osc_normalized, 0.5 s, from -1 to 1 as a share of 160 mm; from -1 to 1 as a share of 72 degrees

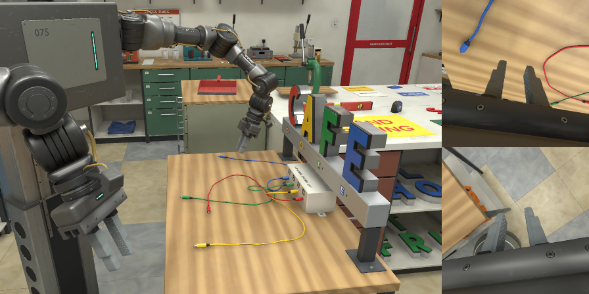R 558 -258 253, 39 10 -91, 26 -97 0, 28. L 295 607 83, -26 -28 -92, 72 -69 1, 28. Base. Camera 950 -560 637, -50 78 -38, 84 54 0

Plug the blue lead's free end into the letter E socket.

[0.000, 0.000, 0.000, 0.000, 0.000, 0.000, 0.48, -0.433, 0.222, -0.122, -0.001, 0.005, -0.419, 0.50, 0.000, 0.000, 0.000]
